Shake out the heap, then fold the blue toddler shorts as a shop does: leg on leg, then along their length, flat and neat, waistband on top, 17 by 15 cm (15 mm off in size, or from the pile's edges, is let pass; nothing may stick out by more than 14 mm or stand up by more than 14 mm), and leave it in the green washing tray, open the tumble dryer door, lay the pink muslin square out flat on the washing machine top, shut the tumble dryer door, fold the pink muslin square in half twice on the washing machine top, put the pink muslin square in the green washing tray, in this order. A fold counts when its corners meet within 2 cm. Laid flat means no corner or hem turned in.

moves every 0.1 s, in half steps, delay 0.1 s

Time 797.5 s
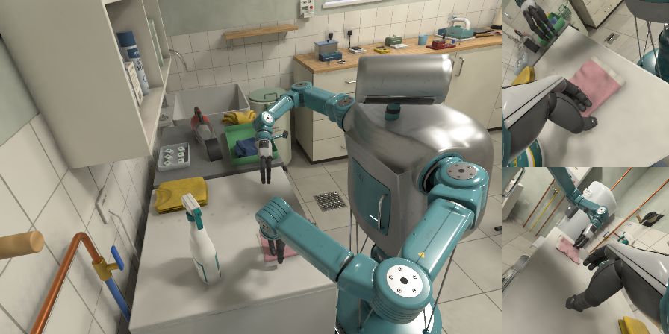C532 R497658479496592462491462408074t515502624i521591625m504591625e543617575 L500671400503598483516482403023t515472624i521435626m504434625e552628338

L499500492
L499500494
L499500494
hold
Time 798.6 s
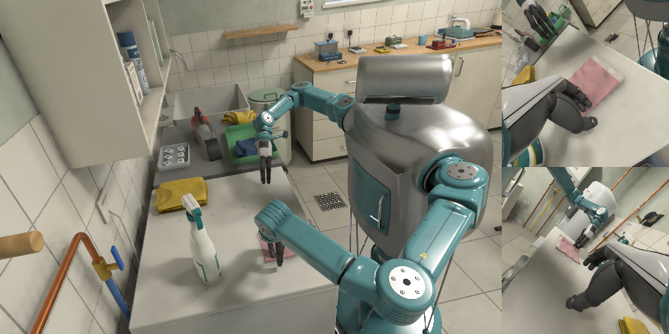C532 R497658479496592462491462408074t515502624i521591625m504591625e543617575 L500671398503598483516482403023t515472624i521435626m504434625e553628337

L501500496
L499500496
L499500496
hold
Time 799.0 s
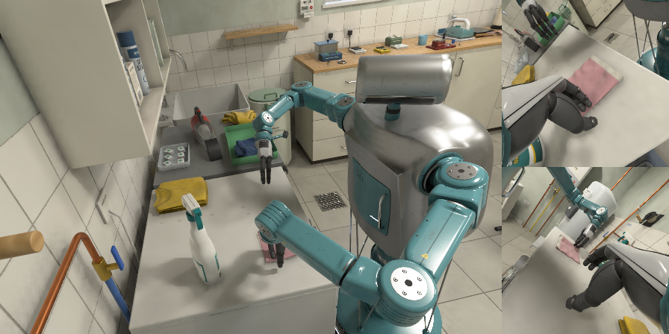C532 R497658479496592462491462408074t515502624i521591625m504591625e543617575 L500671397503598483516482403023t515472624i521435626m504434625e553628336

hold
L500496500
L500492500
L500486500
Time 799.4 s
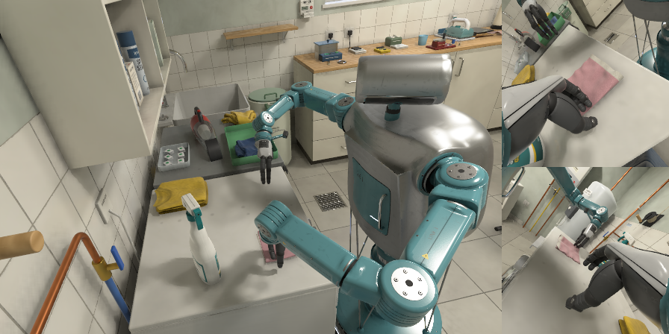C532 R497658479496592462491462408074t515502624i521591625m504591625e543617575 L500670397503598483516482403023t515472624i521435626m504434625e553628336

L502482498
L501476496
L501474492
hold
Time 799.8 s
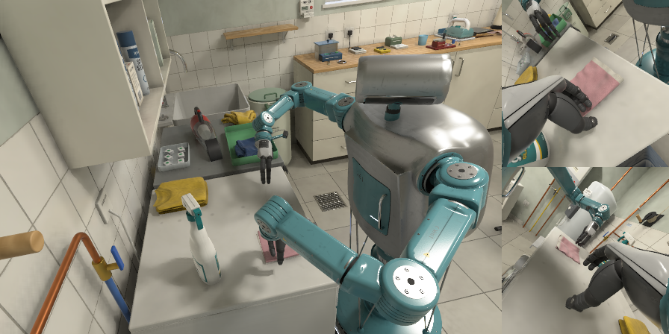C532 R497658479496592462491462408074t515502624i521591625m504591625e543617575 L500666396503598483516482403023t515472624i521435626m504434625e553626336

L500494498
L500500500
hold
hold
R501500492502504500500 L503496494504500501500t500505500i500494500m500495500e509494491
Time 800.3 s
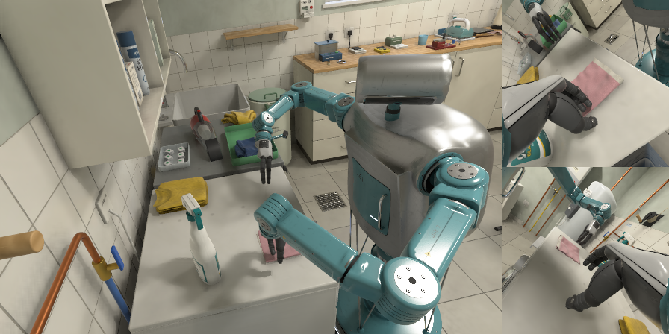C532 R497658479496592462491462408074t515502624i521591625m504591625e543617575 L500665396503598483516482403023t515472624i521435626m504434625e553626336

R502498482504510497500 L504492487508500503500t500511500i500489500m500489500
R506496469506516497500 L507488477513500504500t500514500i500486500m500486500
R507494461508520497500 L510486470517500506500
R507494451510524497500 L513484462521498507500
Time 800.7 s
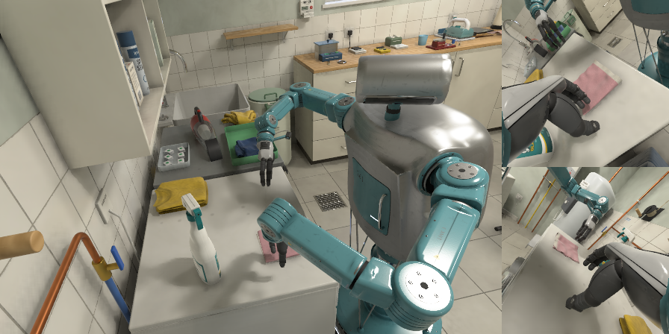C532 R498657473494594467481466408074t515502624i521591625m504591625e540618573 L502663392500600491517491402048t515484624i521422626m504421625e559626331

R508494442512528496500e450496470 L514484458523500507500
R508494438512530496500 L516486455523500507500
R508494436512532496500 L514488458523500509500
R508498436511532494500 L514490458523500509500
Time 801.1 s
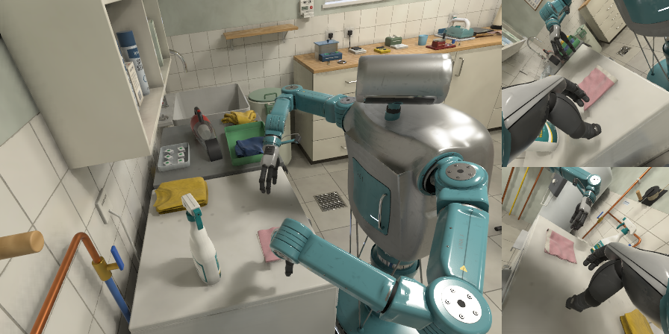C532 R500656461491597477462475411074t515502624i521591625m504591625e527618565 L505660384494600508517509402052t515487624i521420626m504419625e570628324

R505496435510532497500 L514492458525500507500
R506496437510532497500 L515496460525498507500
R508498436507532495500 L515500462525498509500
R508502436505532495500e436498400 L513502462525500509500
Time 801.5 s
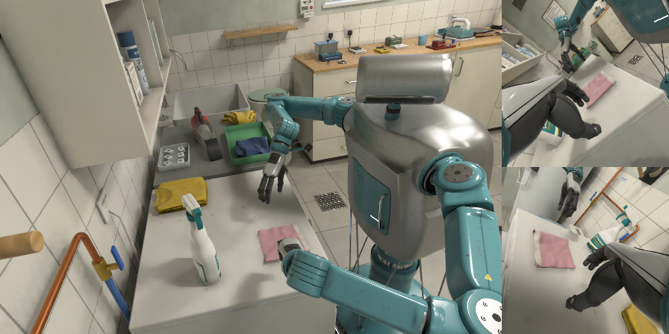C532 R501656448490598486442483421074t515502624i521591625m504591625e511619548 L507658376488596526517528405052t515487624i521420626m504419625e581631320

R508506436505532495500 L513504462527500506500
R507508432505532493500 L513508462527498506500
R509510430505532493500 L515510460527498506500
R509512430505530495500 L515510460527498506500e530508496
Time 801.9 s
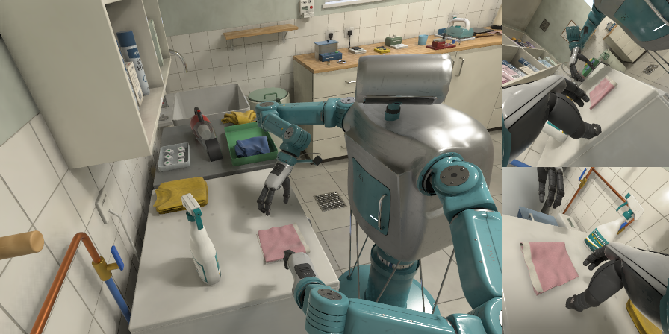C532 R503657434492599491424489436074t515502624i521591625m504591625e501619524 L510659368483588544515546413052t515487624i521420626m504419625e588634319

R507514430503530495500 L513510462527498506500e526508497
R507514434503532495500 L514512466525498507500
R508514440503532494500 L512514468525498507500
R505514449503530494500e507500414 L510514472527500508500
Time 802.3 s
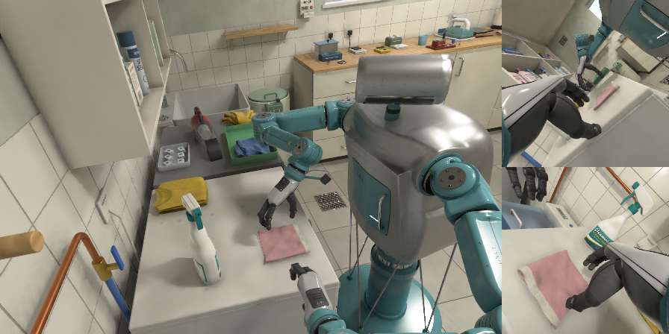C532 R505660421495600496411494455074t515502624i521591625m504591625e499620501 L513661361478577560514563424052t515487624i521420626m504419625e593637318

R504516457503530494500e510498426 L509516479527500508500e506536513
R502516469503528495500e510490440 L508516483527498506500e502544518
R503516479504524497500e508484457 L506518487527498504500e499548520
R500516488502516498500e506490471 L505522491529500506500e493552525
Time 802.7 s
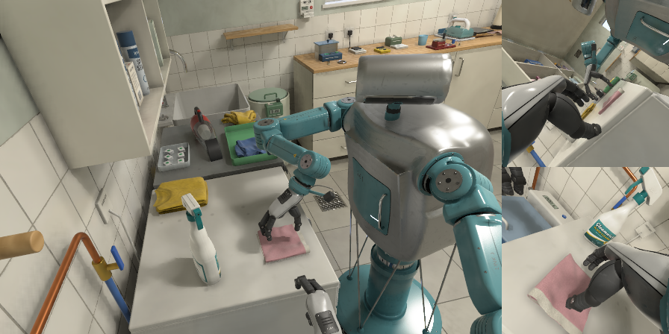C532 R505664414498600499404498473074t515502624i521591625m504591625e501619488 L514664358473562573511578438052t515487624i521420626m504419625e594645322

R501518490500508500500e504502483 L505526493531500506500e488554530
R501520492500506500500 L503530494531500506500e484556534
R501520494 L503532494531500504500e479556539
R499520496500504500500 L503536495531502504500e472554544
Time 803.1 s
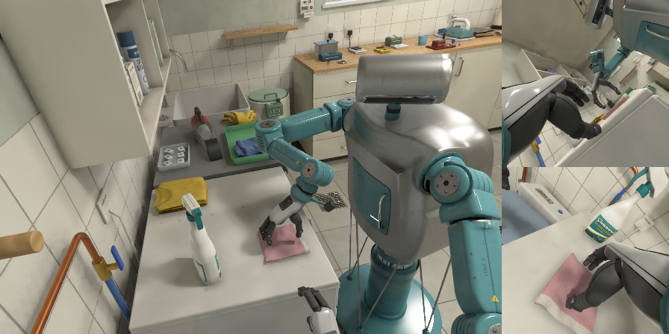C532 R506668412499600500402499479074t515502624i521591625m504591625e502620485 L515669357471543586507590457052t515487624i521420626m504419625e591657329

R499520496500506500500 L501536496531500506500e468548547
R499520496500506500500 L502536498529500504500e466540545
R500518498500504500500 L502532500525500503500e463532539
R500512500 L500524500519502504500e466520533
